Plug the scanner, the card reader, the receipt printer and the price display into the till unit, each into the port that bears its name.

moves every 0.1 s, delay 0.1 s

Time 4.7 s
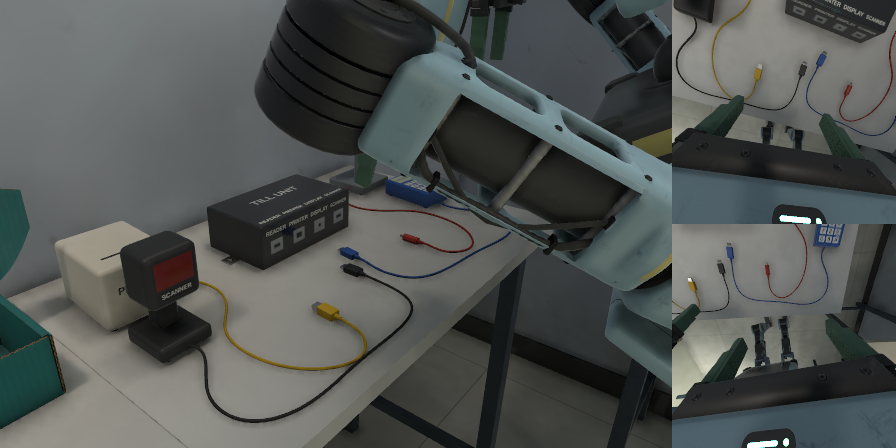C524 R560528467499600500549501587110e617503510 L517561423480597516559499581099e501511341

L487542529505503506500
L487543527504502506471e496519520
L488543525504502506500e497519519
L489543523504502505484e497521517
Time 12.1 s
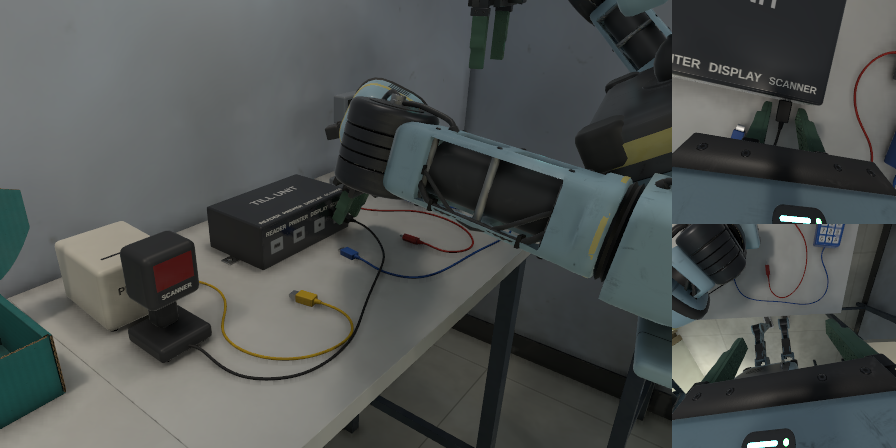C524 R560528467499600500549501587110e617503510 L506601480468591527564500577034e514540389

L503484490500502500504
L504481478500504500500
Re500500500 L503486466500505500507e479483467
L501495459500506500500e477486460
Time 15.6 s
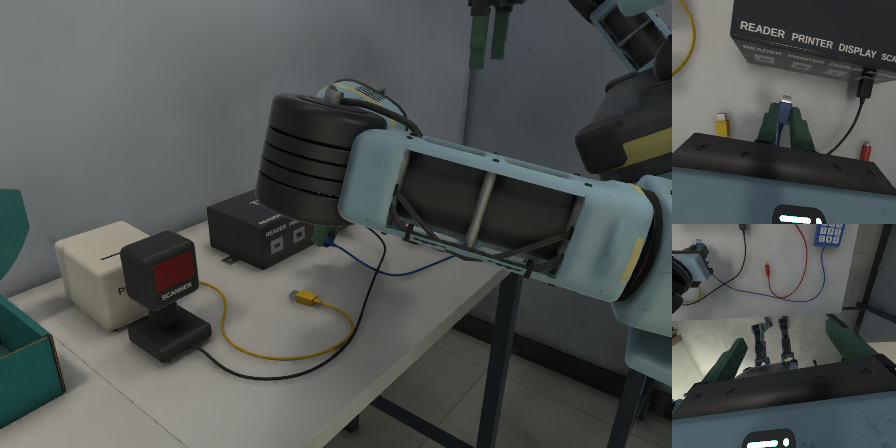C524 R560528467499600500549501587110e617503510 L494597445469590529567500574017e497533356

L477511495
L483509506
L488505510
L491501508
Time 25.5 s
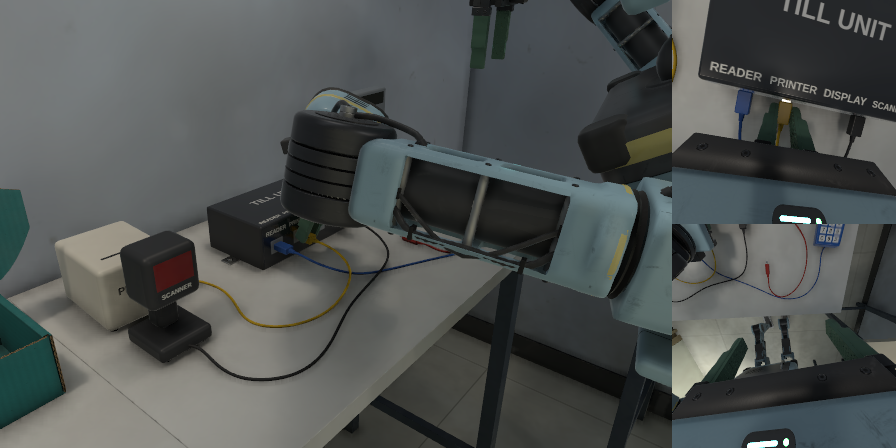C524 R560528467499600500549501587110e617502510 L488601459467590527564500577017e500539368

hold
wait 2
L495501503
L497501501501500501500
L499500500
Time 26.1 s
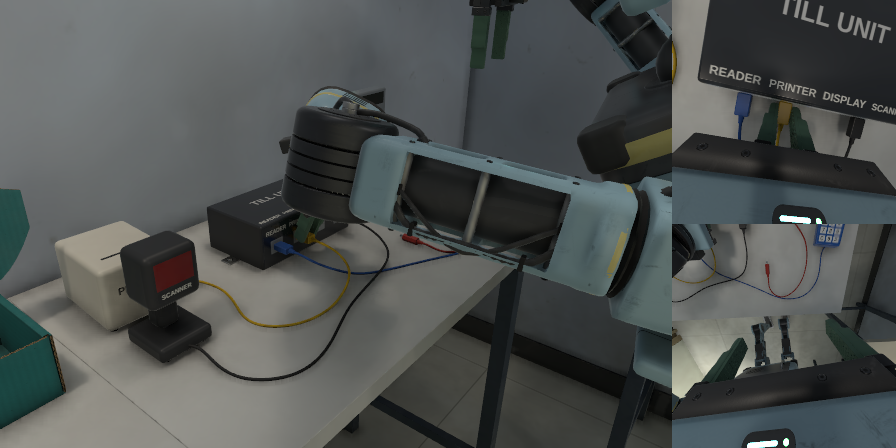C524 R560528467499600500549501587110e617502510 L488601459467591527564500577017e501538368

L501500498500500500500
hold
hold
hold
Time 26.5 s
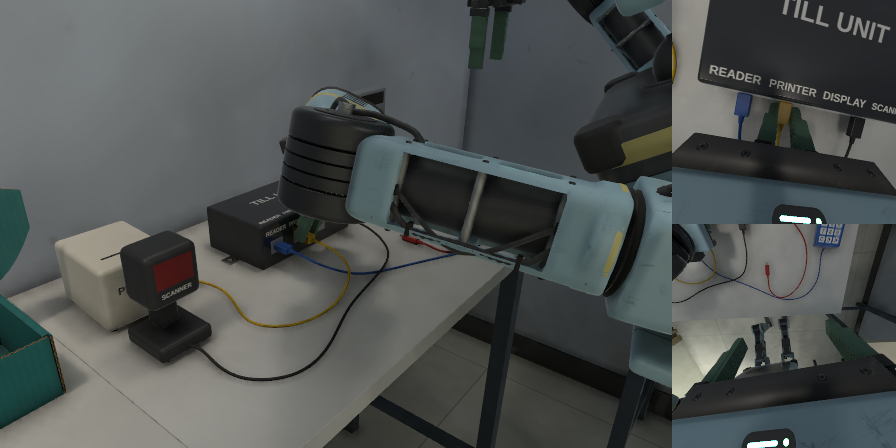C524 R560528467499600500549501587110e617503510 L488601459467590528564500577017e500538368

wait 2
L501500498499499499517
hold
L501501498500500500500
hold
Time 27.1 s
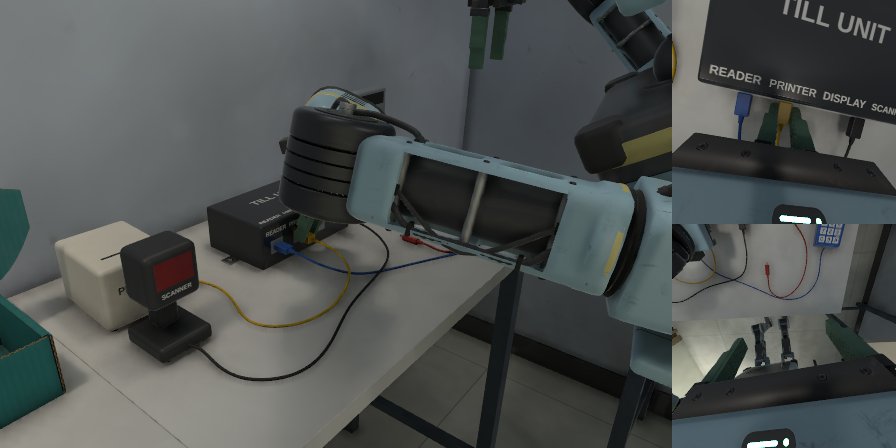C524 R560528467499600500549501587110e617503510 L488601459468591527564500577017e500538368

hold
hold
hold
hold
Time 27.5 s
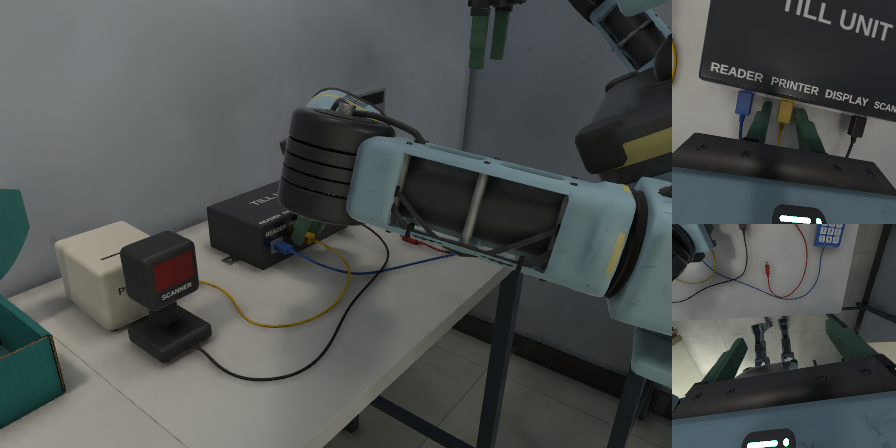C524 R560528467499600500549501587110e617503510 L488601459467591527564500577034e500538367

L501495500
L503487499
L512482500
L527481504500500500503
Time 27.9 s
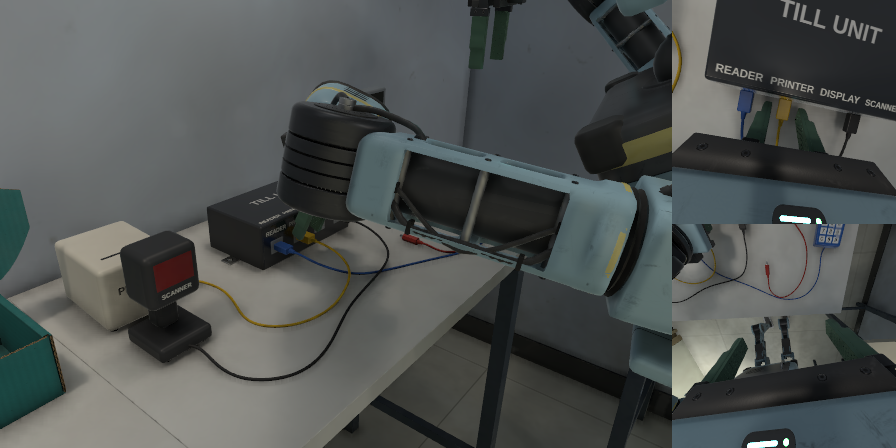C524 R560528467499600500549501587110e617503510 L490597458467591527564500577034e500536367

L541486510500500500505e510485515
L548494514
L551500516500500500503
L551502516
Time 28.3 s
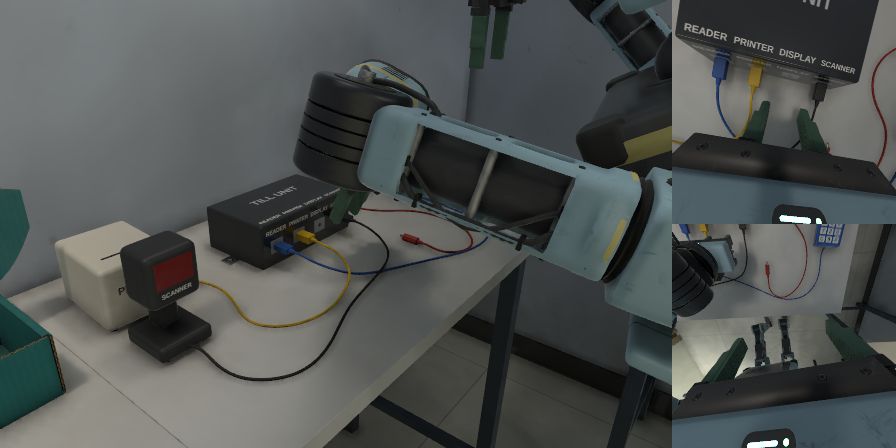C524 R560528467499600500549501587110e617502510 L507593463467591527564500577042e504531373

L550501516500501500503
L549501516e522495528
L542501513e520497524
L529500509e515500518
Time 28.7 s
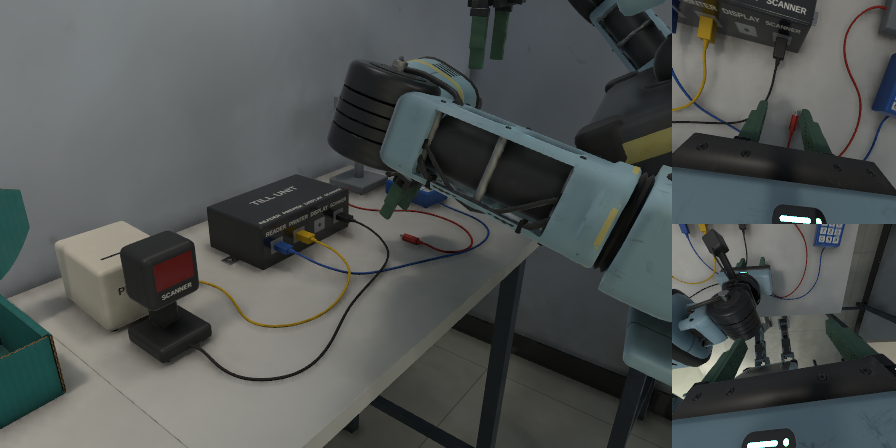C524 R560528467499600500549501587110e617502510 L529594470468590528565500576045e512531385

L516500505
hold
L501501500
hold
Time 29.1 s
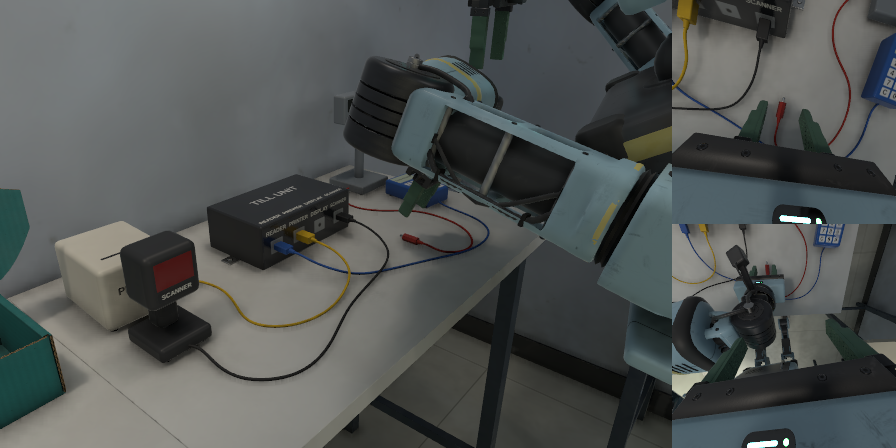C524 R560528467499600500549501587110e617502510 L536594471468591528564500576045e516531389

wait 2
L500505500500501500497
L500512500500501500491
L499520501500501500500
L499526502500502500500
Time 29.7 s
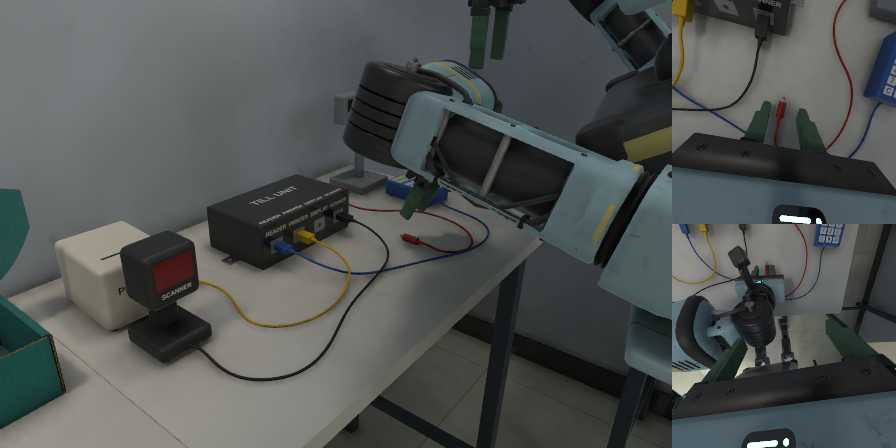C524 R560528467499600500549501587110e617502510 L536596471468591528565500576036e516532389

L500525501
L500519500e501508503
L500514500
L500510500500500500497
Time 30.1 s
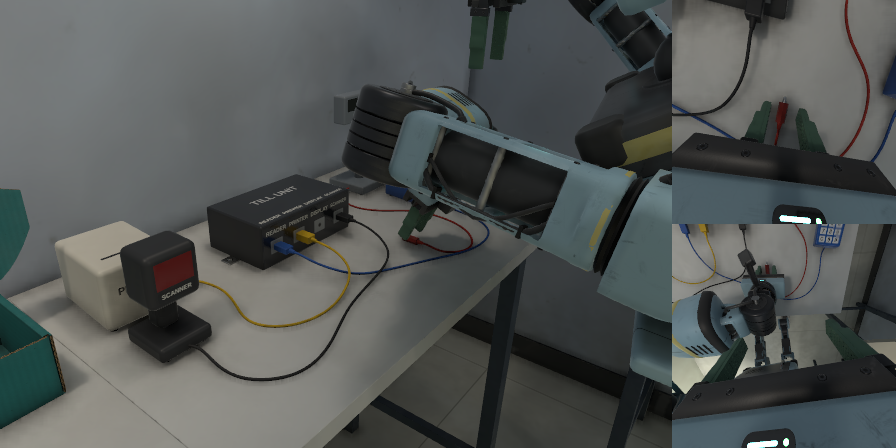C524 R560528467499600500549501587110e617503510 L535607472468591528566500575036e516538391

L500506500500500500497
hold
hold
L499500500500500500467
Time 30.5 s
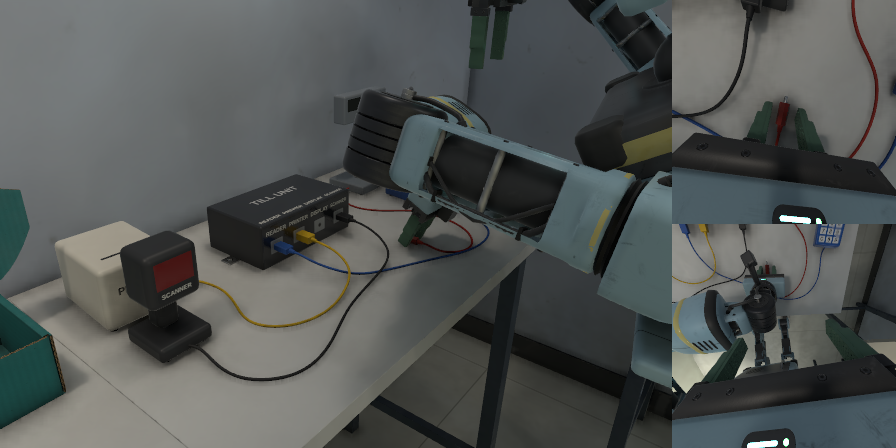C524 R560528467499600500549501587110e617502510 L536609472468591528566500575033e516539391

hold
L500500500
hold
hold
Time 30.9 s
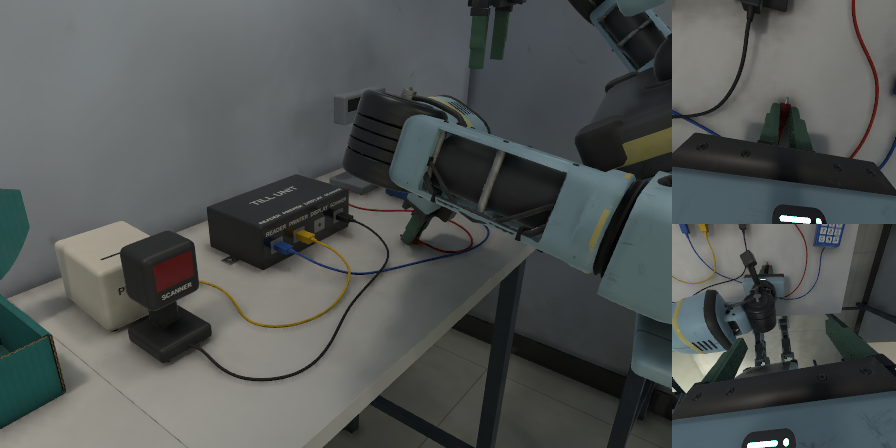C524 R560528467499600500549501587110e617503510 L535609472468591528566500575013e516539391

hold
L500493500
L499483500
L496471498
L490466495e495479489
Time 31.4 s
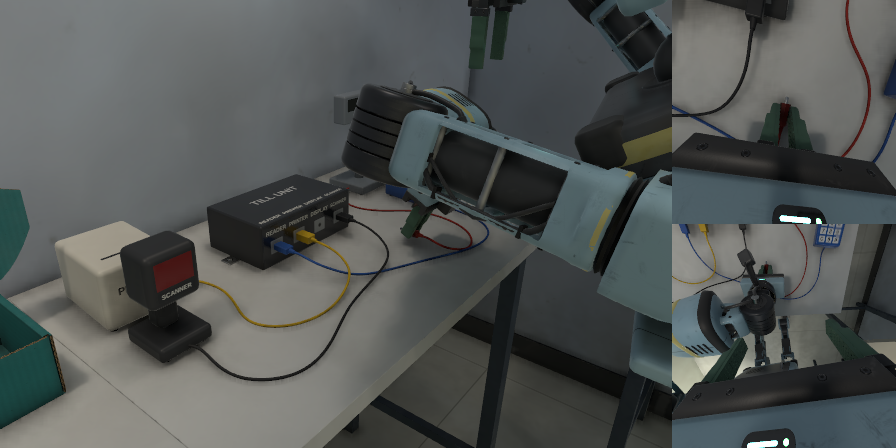C524 R560528467499600500549501587110e617503510 L535602472468591528566500575013e515536390

L475478489
L461495484500499500500
L454503481500498500500
L454505481
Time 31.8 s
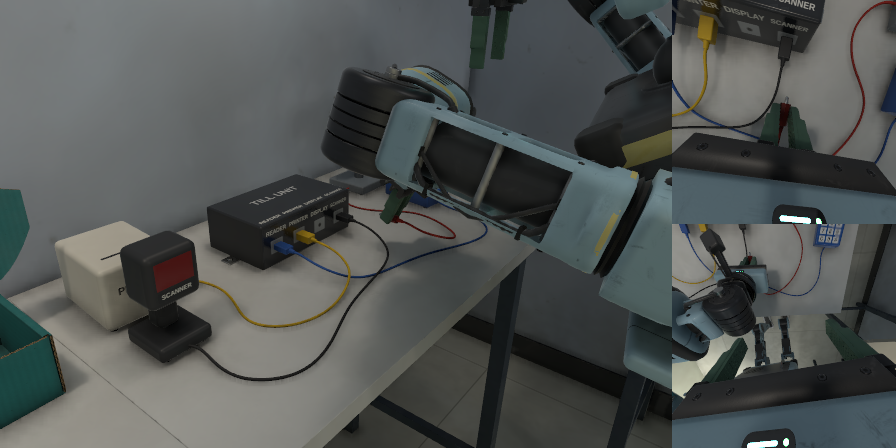C524 R560528467499600500549501587110e617503510 L522597466468591528566500575013e510532383

L460507488500499500500e487503481
L467510497500499500500
L475510505
L483509509
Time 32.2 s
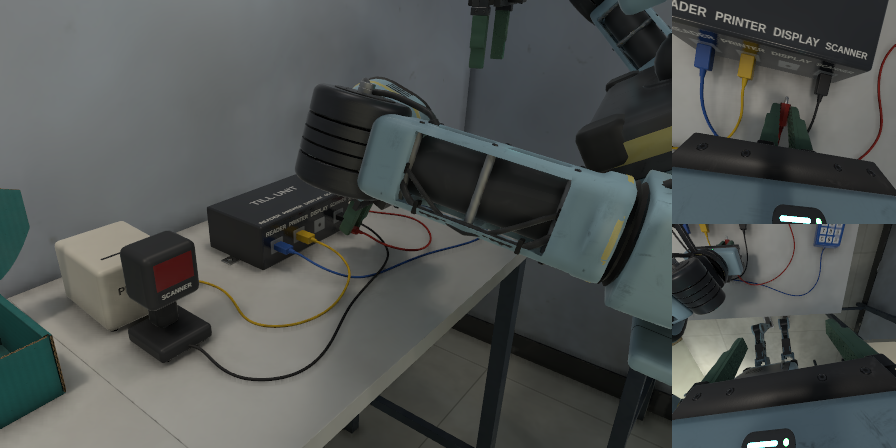C524 R560528467499600500549501587110e617502510 L506600463468591527565500576013e504534374

L489504509
L492501507
L495500504
L498500502
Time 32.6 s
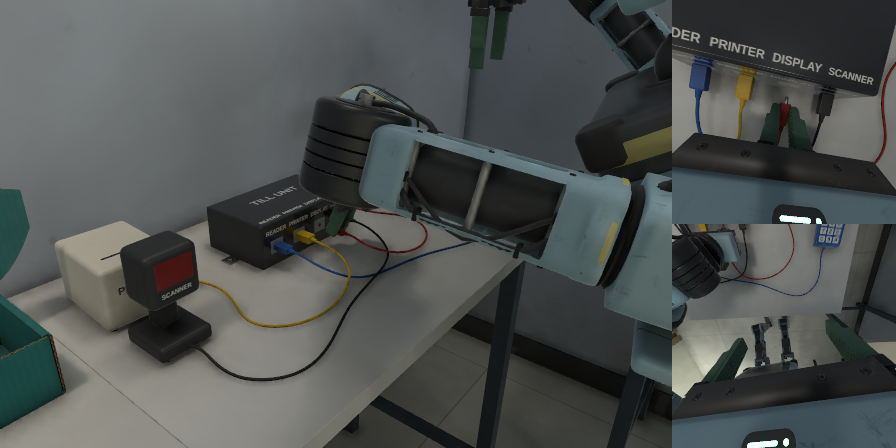C524 R560528467499600500549501587110e617502510 L500602466468590528564500576013e505538376

hold
hold
hold
L499499501499500499500
L497498502498500498500
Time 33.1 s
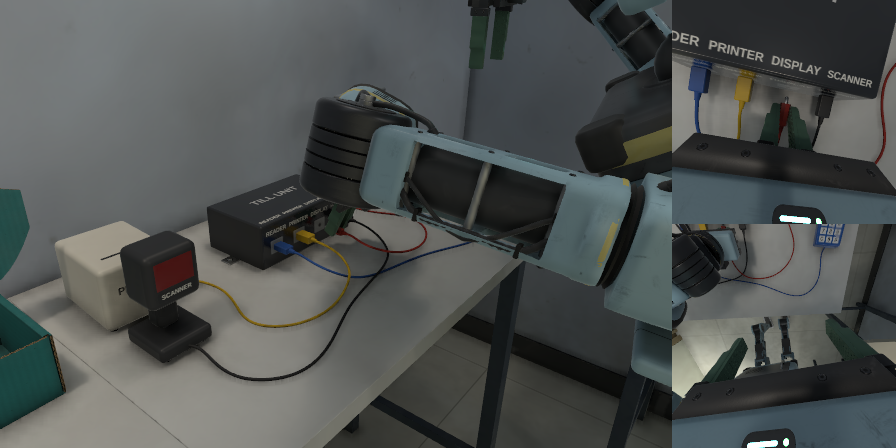C524 R560528467499600500549501587110e617502510 L500602467468591527565500576013e505538376

L495498504
L495500504
L494500505
L493500506
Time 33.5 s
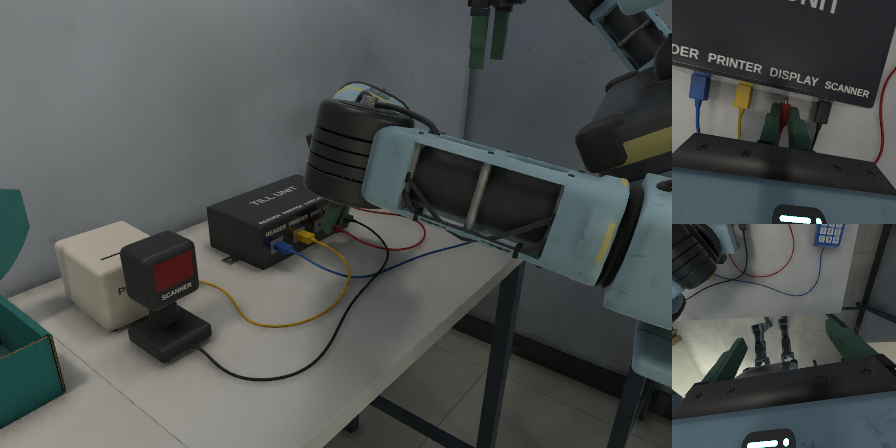C524 R560528467499600500549501587110e617502510 L498602468469592526565500576013e506538378

L493500506
L493499507
L493500507502500501500
hold
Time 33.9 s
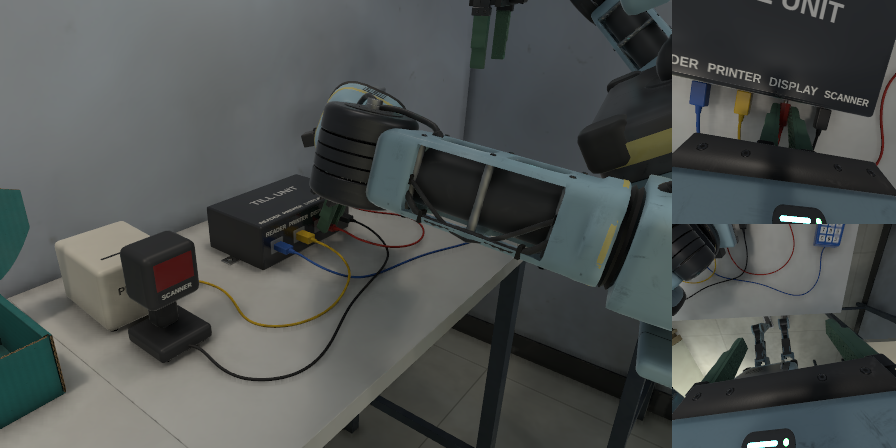C524 R560528467499600500549501587110e617502510 L497602469470592524564501577013e507539379

hold
L496500504
L498499503
L500499501501501501500
L502499500
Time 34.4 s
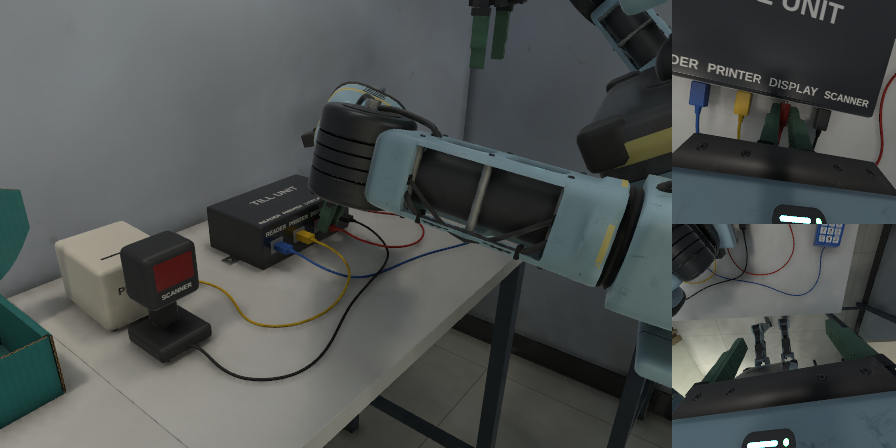C524 R560528467499600500549501587110e617502510 L497602469469592525564500577013e506539379

hold
hold
hold
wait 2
L500499502e502496503
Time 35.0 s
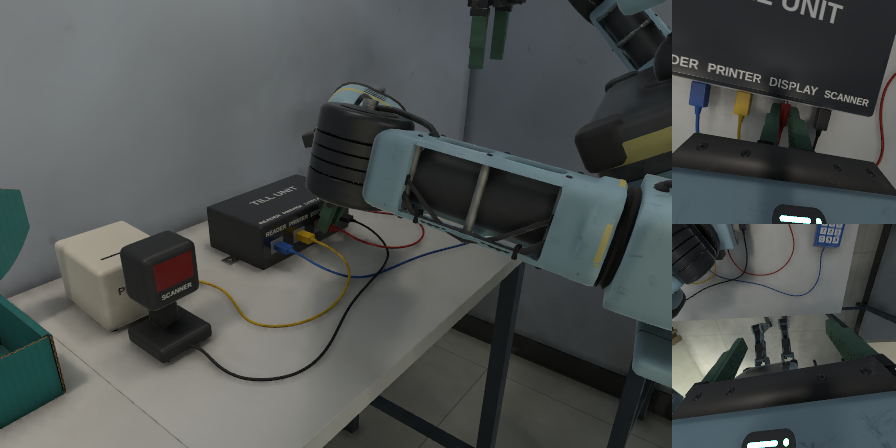C524 R560528467499600500549501587110e617502510 L497602469469591526564500577013e506539379

L497499505501500500500
L494499507502500501500
L492499508
L491499509
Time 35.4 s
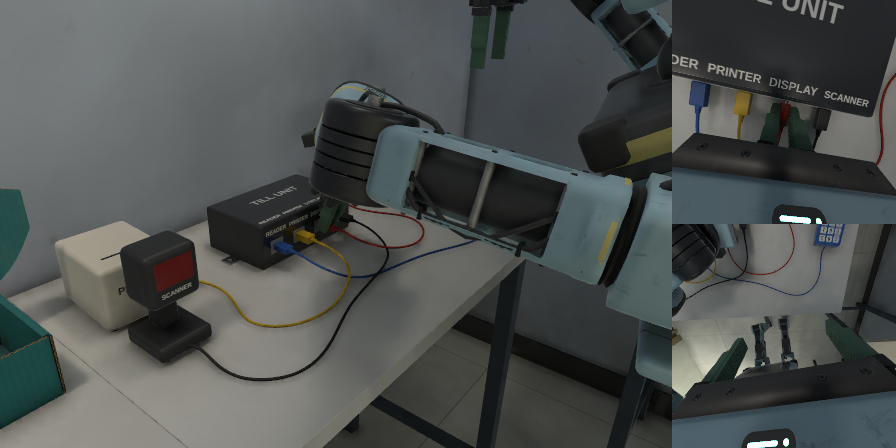C524 R560528467499600500549501587110e617502510 L497602469469592525564500577013e507539379

L493499507
hold
hold
L496499505
L498498503
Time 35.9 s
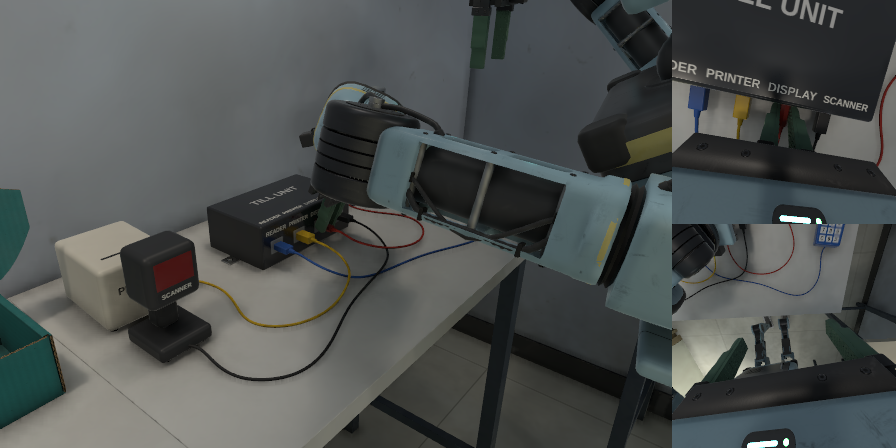C524 R560528467499600500549501587110e618502510 L496602470470592525564500577013e507539380

L500498502501500501500
L502498500500500500500
hold
hold
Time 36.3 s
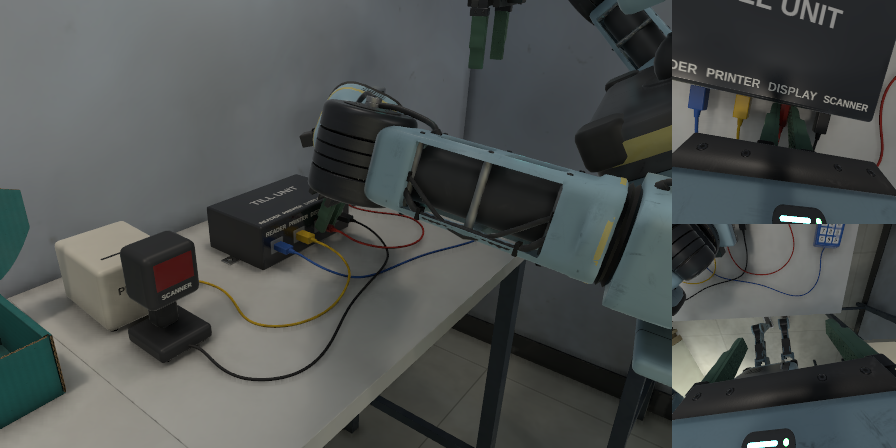C524 R560528467499600500549501587110e617502510 L496602470469592525564500577013e507539380

hold
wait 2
L502498500500501500521
hold
hold
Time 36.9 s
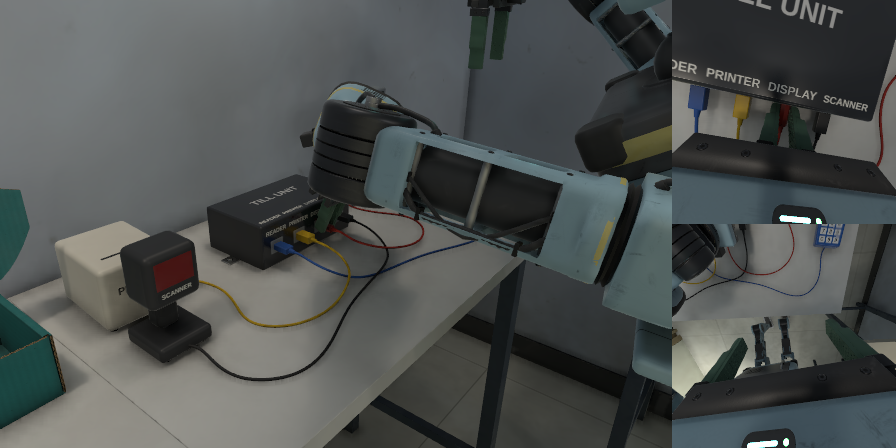C524 R560528467499600500549501587110e618502510 L496602470469592525564500577021e507539380

hold
L500497500
L501492499
L504482497500500500503
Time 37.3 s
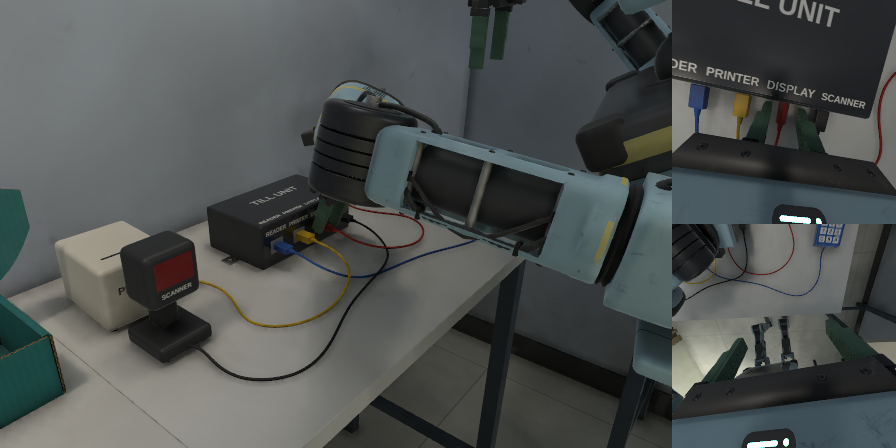C524 R560528467499600500549501587110e617502510 L497601470469592526565500576034e507538379

L508472494
L513466489500500500517e498477488
L517465485e498475487
L520466483500500500515e498478487
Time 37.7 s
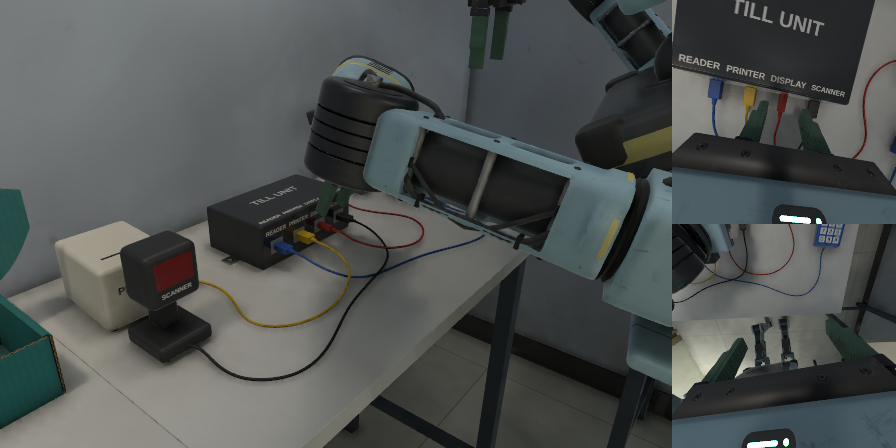C524 R560529467499600500549501587110e617503510 L501588466469592526565500576052e506529375

L521468483e499478486
L517476486500500499505
L512483491
L506491495
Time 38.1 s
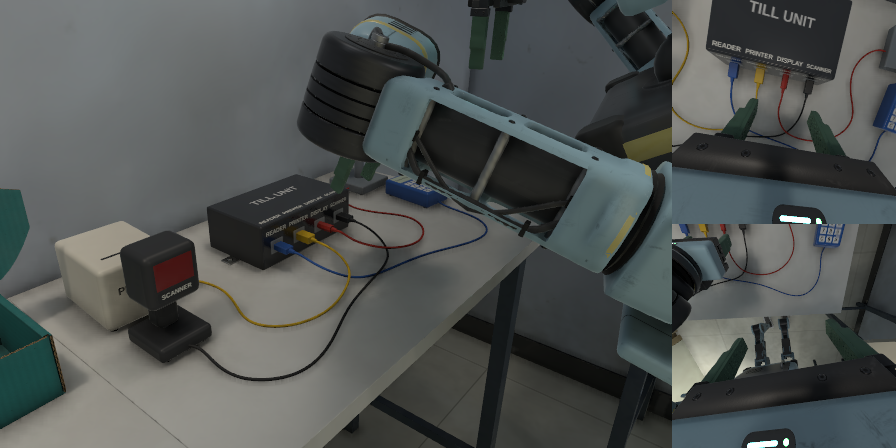C524 R560528467499600500549501587110e617503510 L509575460469591526565500576070e505522370

L502497498
hold
hold
hold
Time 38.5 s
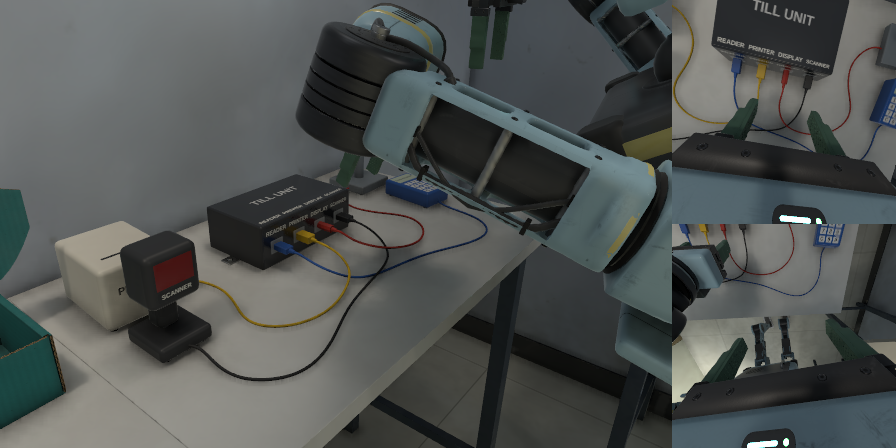C524 R560528467499600500549501587110e617503510 L510574459470592526565500576070e505521369

hold
hold
hold
hold
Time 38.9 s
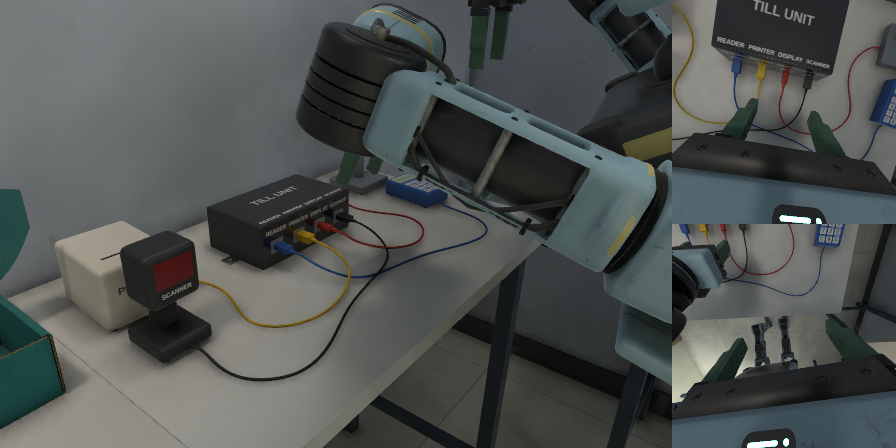C524 R560528467499600500549501587110e617503510 L510574459470592526565500576070e505521370

hold
hold
hold
hold
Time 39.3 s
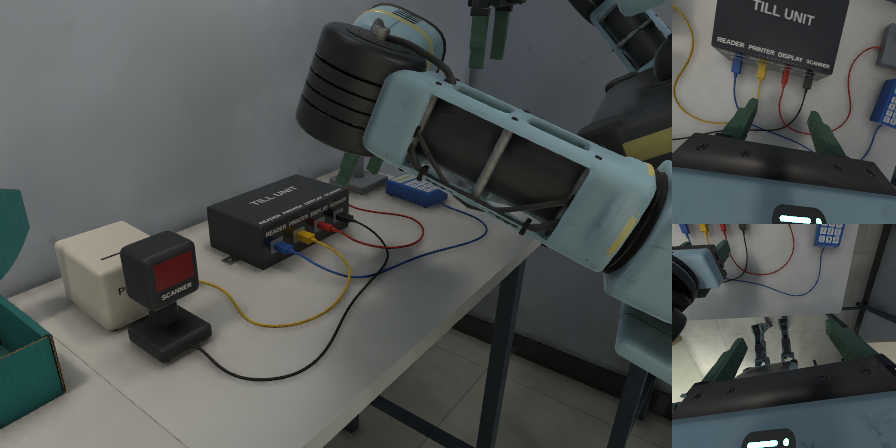C524 R560528467499600500549501587110e617503510 L510574459470592526565500576070e505521370

done
